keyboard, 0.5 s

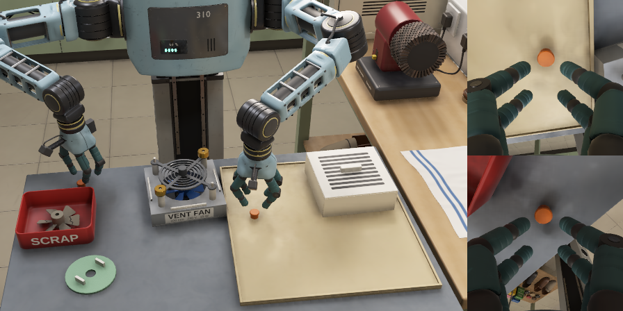R -353 935 1164, 6 100 6, -73 0 68, 30, tips 18 -23 131, 19 23 131, -19 23 131, -19 -23 131. L 55 922 1054, 1 100 8, -99 0 15, 30, tips 19 23 131, 19 -23 131, -19 -23 131, -19 23 131. Base. Camera 977, 0 61 79, 100 0 0

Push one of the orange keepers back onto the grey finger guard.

R> d1 f17 x14 thumb 0 7 0 index 0 -6 0 middle 0 -7 0 ring 0 8 1
